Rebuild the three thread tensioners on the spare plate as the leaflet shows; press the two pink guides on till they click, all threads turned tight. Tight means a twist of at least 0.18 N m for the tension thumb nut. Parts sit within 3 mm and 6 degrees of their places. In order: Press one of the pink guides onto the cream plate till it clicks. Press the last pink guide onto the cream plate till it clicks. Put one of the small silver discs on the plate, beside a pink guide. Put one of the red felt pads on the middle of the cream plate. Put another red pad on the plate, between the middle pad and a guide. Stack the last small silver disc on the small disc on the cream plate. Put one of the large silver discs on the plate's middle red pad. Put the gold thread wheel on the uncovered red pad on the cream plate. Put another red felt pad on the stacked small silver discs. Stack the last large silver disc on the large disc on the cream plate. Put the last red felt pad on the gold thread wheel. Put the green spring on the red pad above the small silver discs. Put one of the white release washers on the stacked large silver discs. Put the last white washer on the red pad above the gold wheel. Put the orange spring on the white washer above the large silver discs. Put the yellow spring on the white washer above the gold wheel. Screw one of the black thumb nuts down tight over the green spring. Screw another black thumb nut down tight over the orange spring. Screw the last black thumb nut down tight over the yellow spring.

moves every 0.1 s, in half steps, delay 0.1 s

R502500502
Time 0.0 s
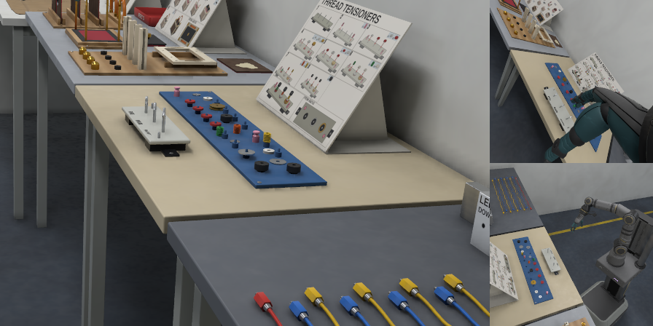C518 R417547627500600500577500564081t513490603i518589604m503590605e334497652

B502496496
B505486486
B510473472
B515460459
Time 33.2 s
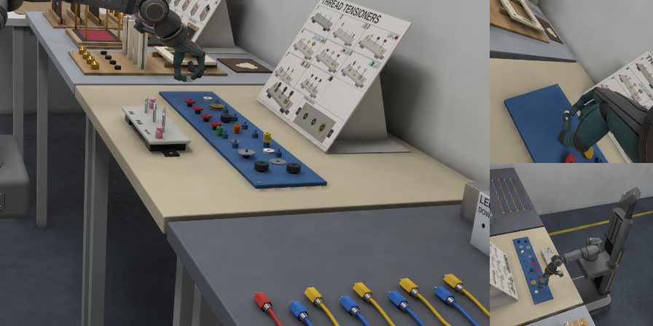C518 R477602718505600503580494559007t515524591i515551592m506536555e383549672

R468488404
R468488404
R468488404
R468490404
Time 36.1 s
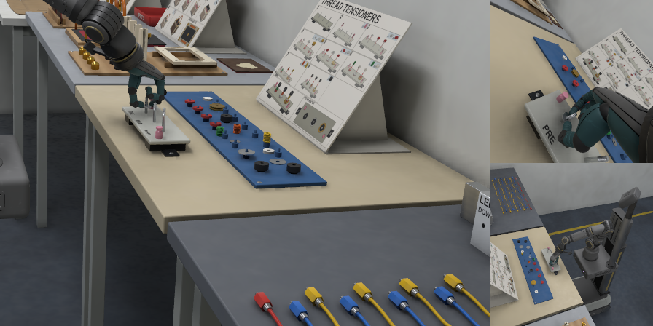C518 R459607666504600503580495559007t514525590i515551592m506537557e368528644

hold
hold
R502500499
hold
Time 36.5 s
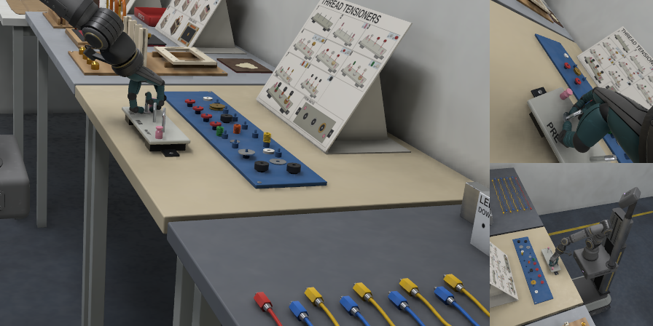C518 R459609666504600503580495559007t515525590i515551592m506537557e369528643

hold
hold
hold
R503502501
hold
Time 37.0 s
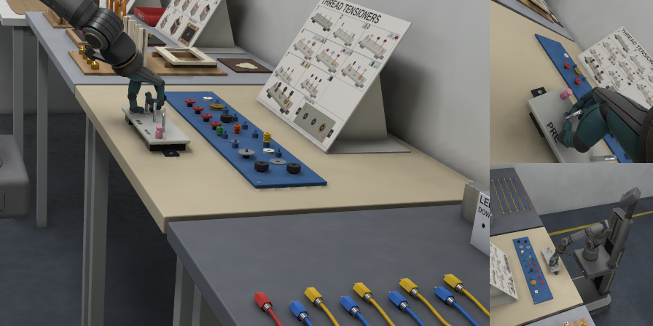C518 R459609666504600503580495559007t515525590i515551592m506537557e369527643

hold
hold
Rt499501500i500498499
Rt500501500i500500501
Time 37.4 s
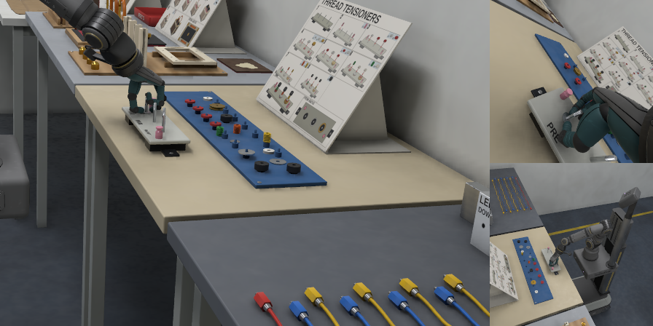C518 R459610666504600503580495559007t515525590i515551592m506537557e370527643

R502500499t500499500i500501500
R502498499t500498500i500502500
R502492499t500497500i500503500
R500482500t500494501i499508500m500500502
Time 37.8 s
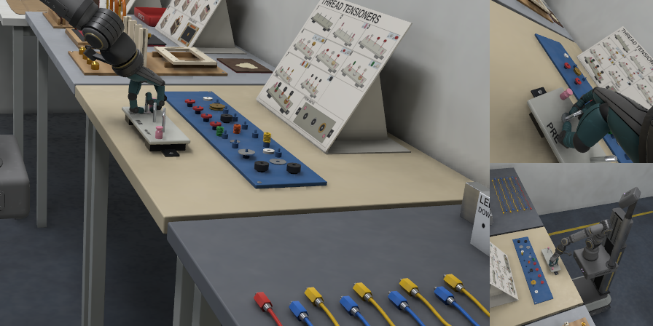C518 R460610666504600503580495559008t514524590i515552592m506537557e369527643

R500464500t500496500i499507499m500499504
R505448502t500500499i500503499m500499504
R522438518500504500500t499497499i499504499m500500503e492514529
R544440541501508502500e516512532
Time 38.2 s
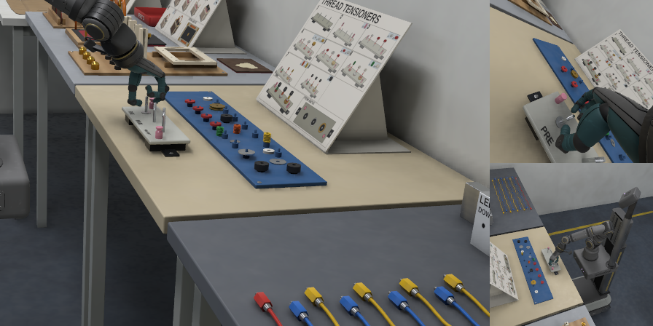C518 R460604667504600503580495559016t514519591i514559592m506536560e366529646

R568460560499510503500m500500501e546510535
R581480574498512501500e565516542
R588496579500512500500e571528554
R586506580502512499500
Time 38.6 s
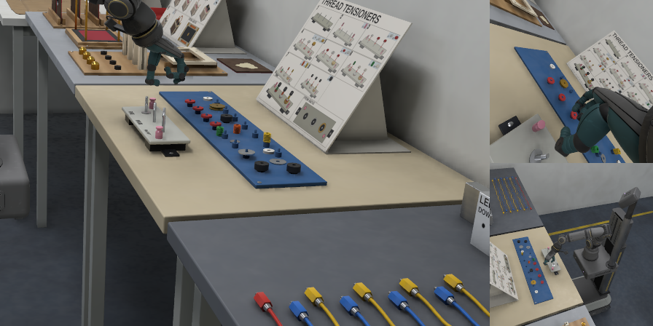C518 R470596676503600502584496555020t513516590i514562591m506537562e372531652

R570518566502510499500
R552526546502508499500
R528524526502506499500
R514518511
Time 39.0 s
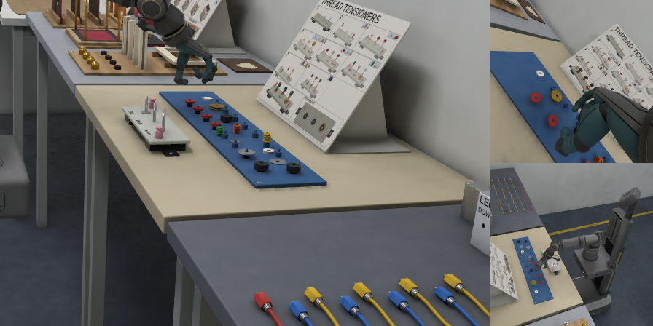C518 R483598689503600501587497549020t513516590i514562591m506537562e384539662

R505510502501502497500
hold
hold
hold
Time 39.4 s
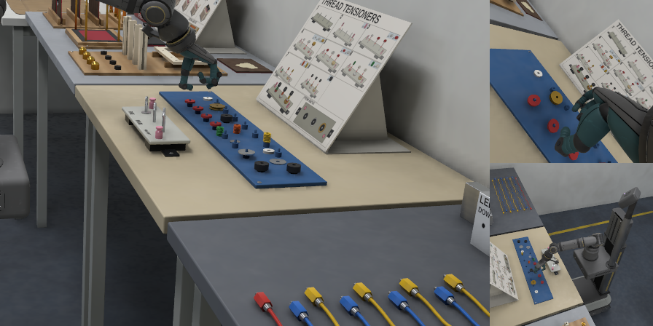C518 R485601690504600502588496547020t513516590i514562591m506537562e385540664

R500514500
R500530500
R502550499
R502556499
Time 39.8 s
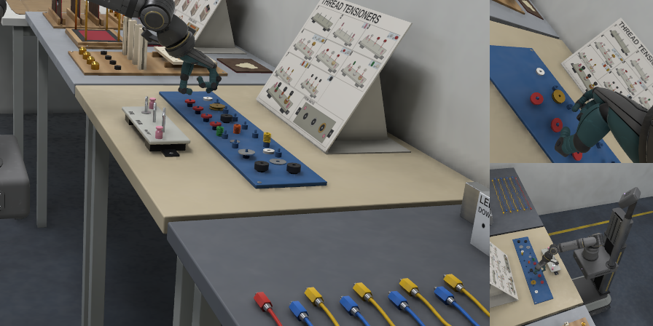C518 R485604690504600502588496547020t513516590i514562591m506537562e386541664

R502548499
R501530497t500502500i500497500
R501514497t501505500i501495500
R502506499
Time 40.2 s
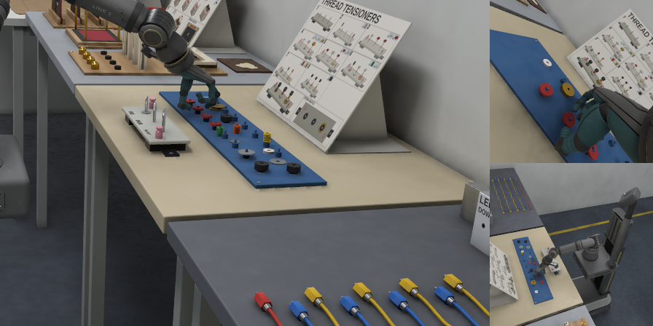C518 R485612690504600502588496547019t513517590i514560591m506537562e388542665

Ri501495500
Rt500502500i500495500
Rt500502500i500496500
Rt500503500i500495500
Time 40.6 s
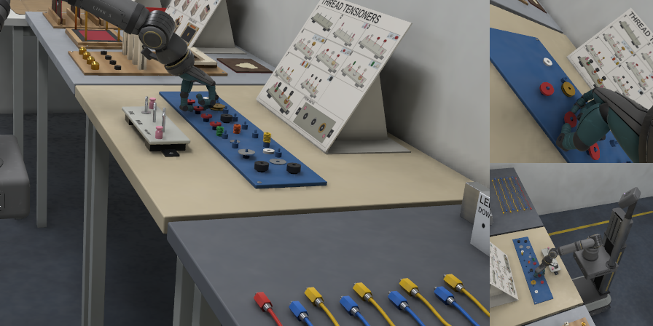C518 R485613690504600502588496547012t514521590i515554591m506537562e388542665

Rt500500499i500499500
Rt500502499i500497498m500500498
Rm500500497
Rt501504499i501496498
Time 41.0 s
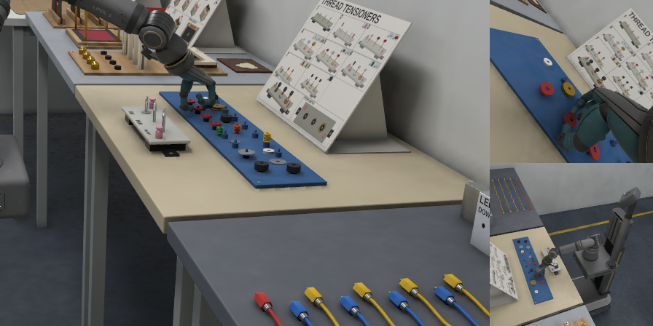C518 R485613690504600502588496547010t514522590i515553591m506537561e388542665

Rm500500497
Rt500503499
Rm500500497
R501498497
R501492497
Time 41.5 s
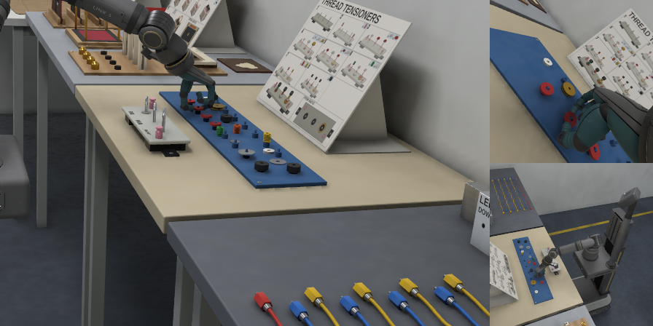C518 R485613690504600502588496547009t515523590i515554591m506537557e388542665

R500484496m500501498
R496466491
R490450476500502500500
R474444443500504500500
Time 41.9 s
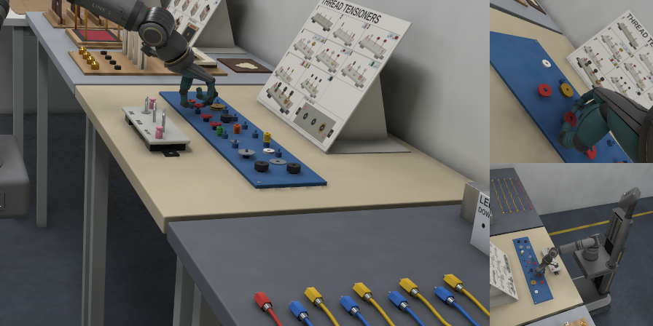C518 R485610690504600502588496547010t515523590i515554591m506537555e387541665

R459452413500506500500
R449464391e446452440
R443474383499504503500e444462441
R442482382499506503500e442474450
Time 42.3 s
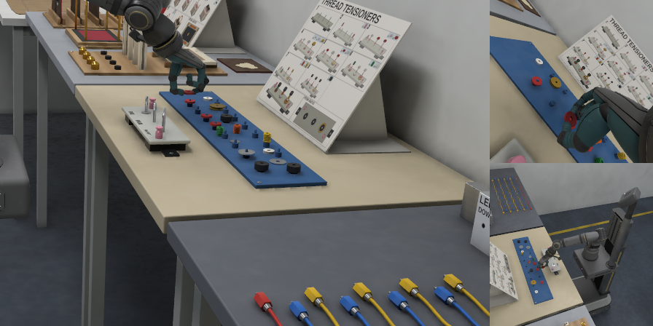C518 R478601677505600502589495545010t515523590i515554591m506538554e379533656

R443486383499506503500e444488467
R453492400
R465498424498504501500
R480506454
